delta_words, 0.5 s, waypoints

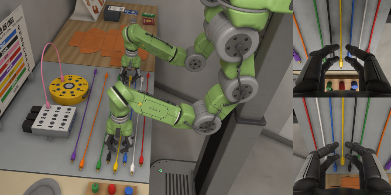R -16 792 1067, -1 100 0, -100 -1 2, 14, tips 18 -15 146, 18 15 146, -18 15 147, -18 -15 146. L -36 791 641, 0 100 0, 100 0 -8, 14, tips 18 15 147, 18 -15 146, -18 -15 146, -18 15 146. Base. Camera 839, 6 64 76, 100 -9 0

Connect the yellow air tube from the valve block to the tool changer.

R left 1 down 32 away 11 cw 1 tipright 1 close 2t500502500i500498500m500497500r500502500 L left 5 down 33 near 8 ccw 1 close 3t500497500i500502500m500502500r500498500 B500500500
